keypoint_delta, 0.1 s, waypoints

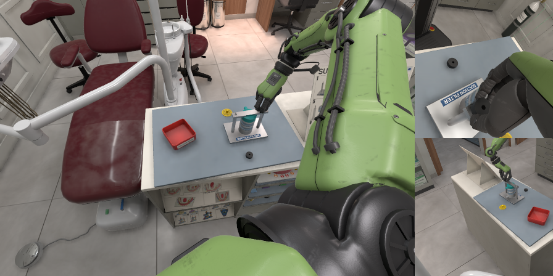R 222 501 512, 1 100 9, -75 6 -65, 19, tips 17 30 124, 23 64 125, 6 64 125, -10 43 56. Base. Camera 651, 0 81 59, 100 0 0

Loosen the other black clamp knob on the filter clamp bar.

R499501500490500492511498510t500503499i500498500m500499500r500500500 B500500500
